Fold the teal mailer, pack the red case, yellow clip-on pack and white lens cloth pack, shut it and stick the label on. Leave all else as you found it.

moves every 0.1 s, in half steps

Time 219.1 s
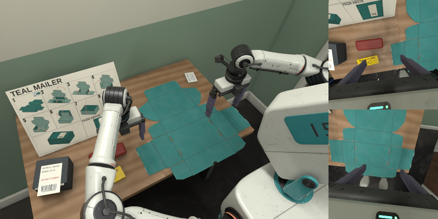C551 R567676394500600500589500545128e641622392 L471687357500600500589500545128e471634283

hold
R500496500 L500496500
R500486500e500486500 L500486500e500486500
R500474500e500472500 L500474500e500472500
R500464500e500464500 L500464500e500464500
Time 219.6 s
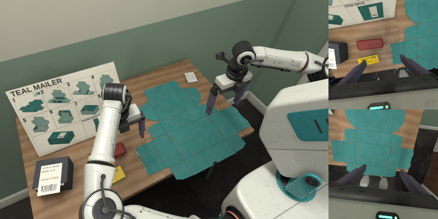C551 R567671394500600500589500545128e641619392 L471682357500600500589500545128e471630283

R500454500e499460498 L500454500e501460502
R500450500e499458498 L500450500e501458502
R500456500e500458500 L500456500e501458502
R500460500e500458500 L500460500e500458500
R500460500e500458500 L500460500e500458500
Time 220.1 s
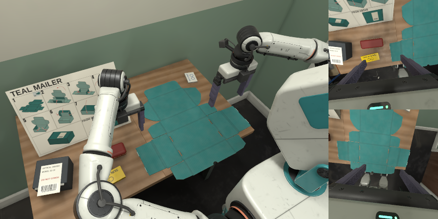C551 R567658394500600500589500545128e641607392 L471669357500600500589500545128e472619283

R500460500e500460500 L500460500e500460500
R500460500e500460500 L500460500e500462500
R500460500e500460500 L500460500e500460500
R500462500e500460500 L500462500e500460500
R500462500e500462500 L500462500e500460500
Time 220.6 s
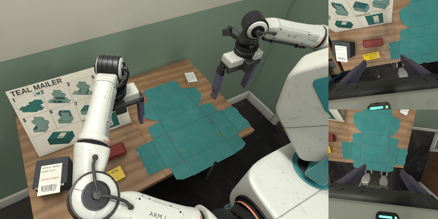C551 R567647394500600500589500545128e641595392 L471658357500600500589500545128e472607283

R500462500e500462500 L500462500e500462500
R500464500e500462500 L500464500e500462500
R500462500e500462500 L500464500e500462500
R500466500e501464502 L500466500e499464498
R500476500e501468504 L500476500e497468497
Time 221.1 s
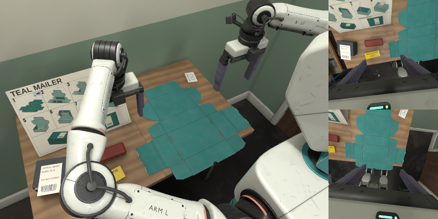C551 R567637394500600500589500545128e641585392 L471648357500600500589500545128e472597283

Re501482502 L500490500
hold
hold
hold
hold
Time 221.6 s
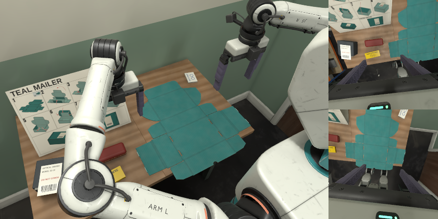C551 R567637394500600500589500545128e641583392 L471648357500600500589500545128e471595283

hold
R499500498
R493502492497504503500
R485504483490508506500
R478508474485514510500
R470510465479520513500e507508508
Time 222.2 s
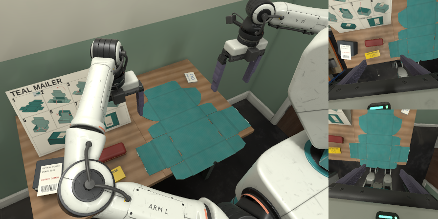C551 R564638390495600494592507539128e641584393 L471648357500600500589500545128e471595283

R462508456474524515500e507510508
R455504449468530518500e509516511
R450498443459538517500e511520512
R443488438451544517500e510524515
R436476436444548515500e510526515
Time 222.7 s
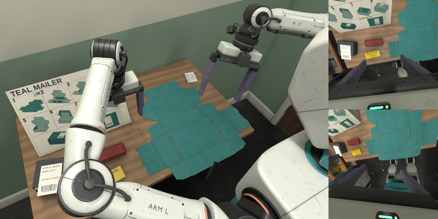C551 R551638376474590465596529501128e643588396 L471648357500600500589500545128e471594283

R433462439434554513500e516528515
R431448449427560508500
R429436462418564503500
R427424481408566498500e520538517
R429418507400566492500e520536514
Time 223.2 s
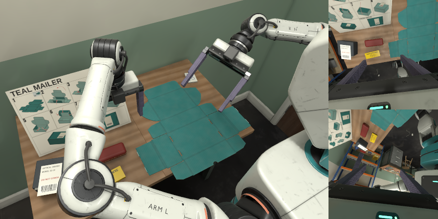C551 R533625363443556439578512439128e647597400 L471648357500600500589500545128e471594283

R433418535392566486500e520538514
R439426564383566483500
R447442594378566480500
R458464619373562476500
R470492638368560478500
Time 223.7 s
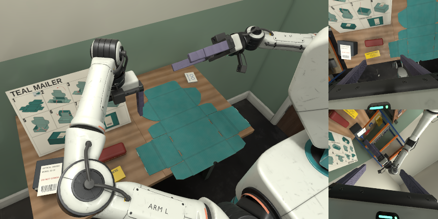C551 R516605383409503459520416449128e652607403 L471648357500600500589500545128e471594283

R485528652365560477500
R502562653365558477500
R518596647365558477500
R533622631372558479500
R548634612389560480500e517534501
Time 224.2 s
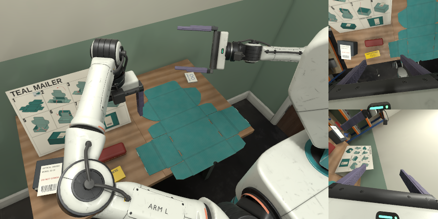C551 R517625424401508515503425566128e658618404 L471648357500600500589500545128e471594283

R562638595405560477500e516522500
R573640571414558478500e517514498
R583640552426558477500e514510498
R590634538439556474500e507508499
R593622524448552471500e507504499
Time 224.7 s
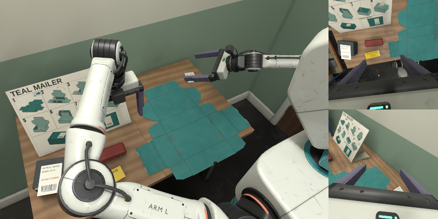C551 R538664442426552542542487590128e663623404 L471648357500600500589500545128e471595283

R597610510455548473500e504500499
R596596500462546475500
R591580494468544475500
R586568488472538477500
R577556485476532479500
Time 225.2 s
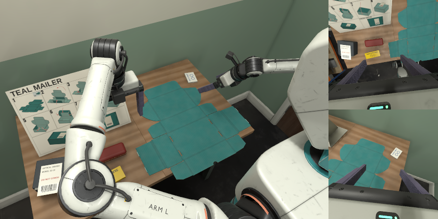C551 R564689442460581543576502565128e665624404 L471648357500600500589500545128e471595283

R567544486481528482500
R555534486487524485500
R542524487489518488500
R529516490492512491500
R516508497496506495500
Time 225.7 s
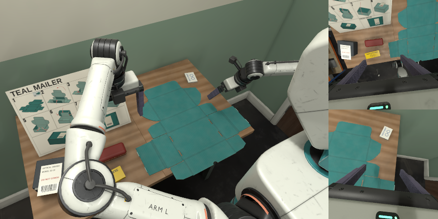C551 R579698439480590538588499548128e666625404 L471648357500600500589500545128e471595283

R504502499499502498500
hold
hold
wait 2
R500500500 L503500500
L508504503502496496500
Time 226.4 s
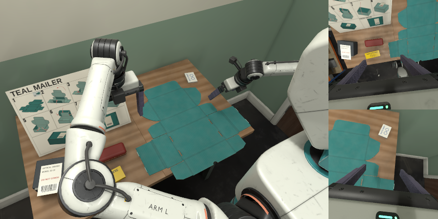C551 R579698439481591538588499548128e666625404 L471648357500600500589500545128e471595283

L519508507504492489500
L528512510505488485500
L537514512505482482500e496502495
L549514516504476475500e496502493
L558512518505472469500e493512492
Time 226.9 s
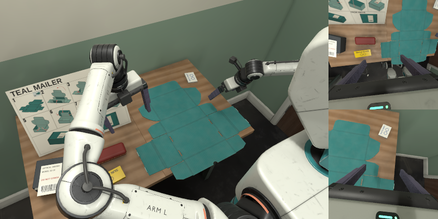C551 R579698439481591538588499548128e666625404 L480651360516599506580484558128e470596282

L565512520505468463500e492516491
L572504524503462458500e494516490
L576496526499456453500e492518488
L579488529495452446500e492518485
L579476532491448439500
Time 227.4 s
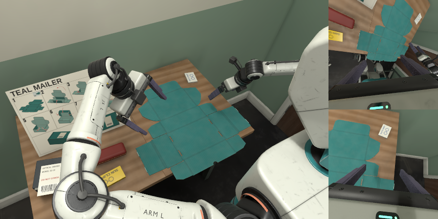C551 R579698439481591538588499548128e666625404 L499651366546587517546460579128e468601279

L574466536484442434500
L567454540476440428500
L554444543471438422500e493524480
L537436548463436415500e494520478
L515432551455436409500e494522478
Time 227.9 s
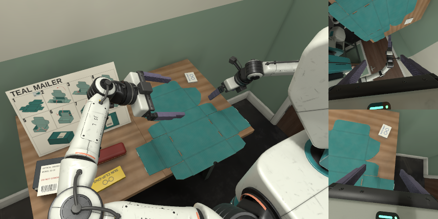C551 R579698439481591538588499548128e666625404 L517638379579544543461483590128e466607274

L492438555449438403500e494526478
L472444559444440400500
L455458564441442400500
L446474566440446401500
L446494569441450406500
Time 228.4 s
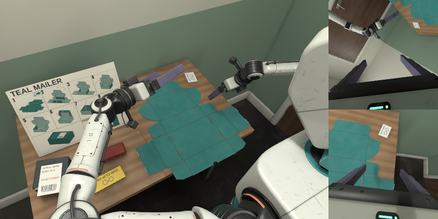C551 R579698439481591538588499548128e666625404 L509624395566504575448575541128e465613270

L453512571440452411500
L460528567440454414500
L468544558441454418500
L473560548441454421500
L477572534444452424500
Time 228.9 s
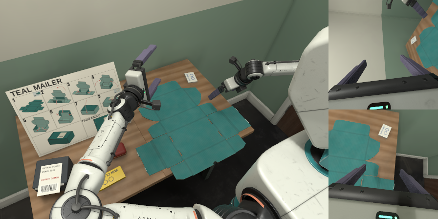C551 R579698439481591538588499548128e666625404 L498634412532513594523595479128e466612276

L480582517446452427500e501504526
L483590502449450430500e504496529
L488592489452448436500
L494592476451448442500
L499592463454448447500e504494526
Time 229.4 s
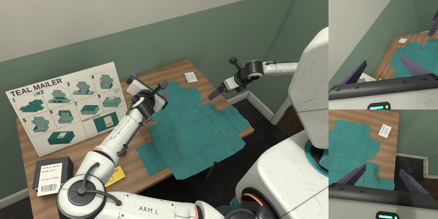C551 R579698439481591538588499548128e666625404 L494659412505547588586543472128e466612283

L503588452456448453500e504492523
L505582442458450462500e506494524
L507572438461452468500e504494520
L508562437465454472500
L507554435469458480500
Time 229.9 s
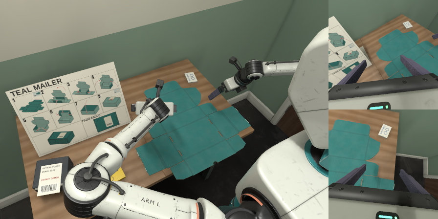C551 R579698439481591538588499548128e666625404 L496680396491577563599503510128e467611289

L508546437471462485500
L507538441474466488500
L505530448478470490500
L504522454481476493500
L504516462485482498500
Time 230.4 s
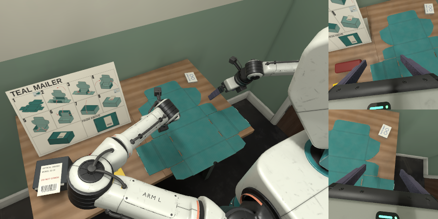C551 R579698439481591538588499548128e666625404 L497690380484590540592498540128e468611292

L503512473489486499500
L503508482493490498500
L501504492496494498500
hold
L500500500
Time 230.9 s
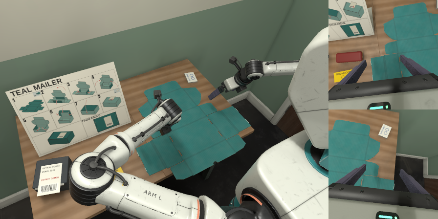C551 R579698439481591538588499548128e666625404 L498692376482593533588500548128e468611294

hold
hold
R500518500500500500460 L481514527503502503460
R500534500500500500460 L464532550504502505460
R501542502499500498460 L466550552505500503460
R501540502 L472560544505500503460
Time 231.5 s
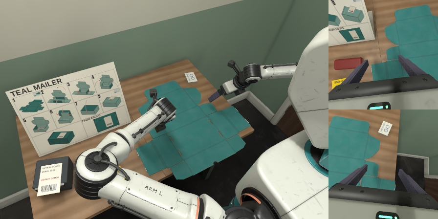C551 R579703439481591538588499547118e665628404 L493697383480592535588501547114e469615298

R500538500502500499460e493512501 L478566533503500503460e508526530
R499536498500500500460e493508501 L484566527503500503460
R500522500500500500460 L490542516503500500460
R502508499500500500460 L498514504503500500460
R500500497501500502472 L500500500501500502460
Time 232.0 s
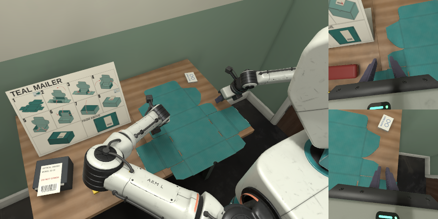C551 R579712439482591538588498547017e663630404 L488712390479591536588501547048e471620304

R500498500 L502500499500500500460
L500500500500500500460
L500500500500500500473
hold
R500500500
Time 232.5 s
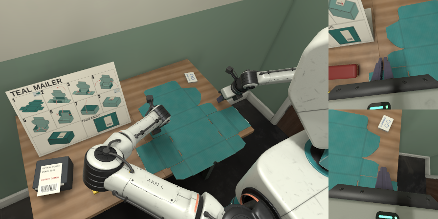C551 R579711439481591538588498547000e664630404 L489712390479591537588501547006e471620304

hold
hold
R498526501 L498526501
R498550504 L498548504
R498544504 L498542504
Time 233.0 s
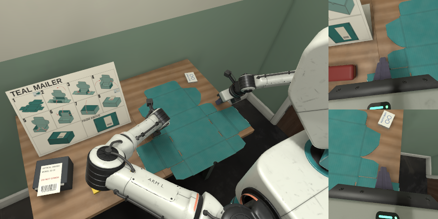C551 R579718439482591538588498547000e663633404 L488718390479591537588501547000e471623305

R501522502 L500522503
R502514499500500500500 L500514500
R500514500 L500514500
hold
L500510500
R500510500
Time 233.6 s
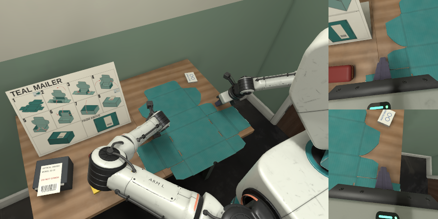C551 R579720439481590539588498547000e662635404 L488720391478590537588501547000e472625306

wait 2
R496506498 L503506503
R492504497 L507502505
R486502493 L511502506
R481502490 L515500508
R481502490 L515500508
